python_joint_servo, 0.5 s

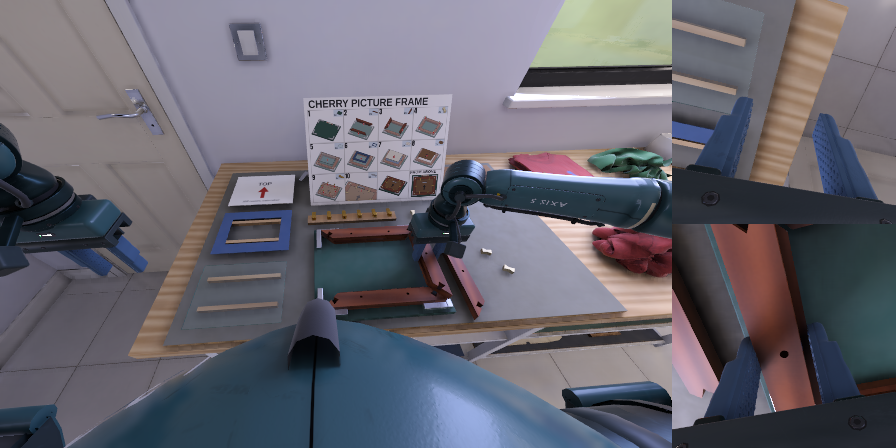R joints 83 58 -97 116 -99 80 -121, 396 -238 879, -1 1 -100, 0 100 1, 35. L joints 100 83 -91 129 -83 96 -132, 327 333 1004, 0 0 -100, -4 100 0, 46. Torso joints 393. Base. Head -4 48. Camera 108 -5 1320, 67 -5 -74, -7 -100 0
right.servo_j([1.442, 1.016, -1.693, 2.029, -1.729, 1.392, -2.116])
right.gripper.move(0.035)
left.servo_j([1.742, 1.446, -1.587, 2.249, -1.457, 1.680, -2.296])
left.gripper.move(0.046)
torso.move(0.393)
base.move(0.000, 0.000, 0.000)
head.move(-0.068, 0.834)

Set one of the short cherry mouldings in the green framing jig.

right.servo_j([1.430, 1.000, -1.697, 2.023, -1.741, 1.382, -2.104])
right.gripper.move(0.000)
